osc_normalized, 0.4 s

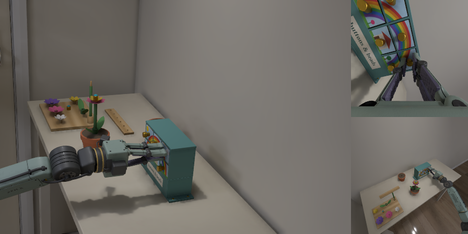R 936 -278 126, 97 23 -1, 7 -25 97, 13. Base. Camera 734 -1470 746, 18 90 -39, 98 -17 8

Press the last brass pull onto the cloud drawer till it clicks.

[-0.040, -0.009, 0.000, 0.000, 0.000, 0.000, 0.53, 0.000, 0.000, 0.000]
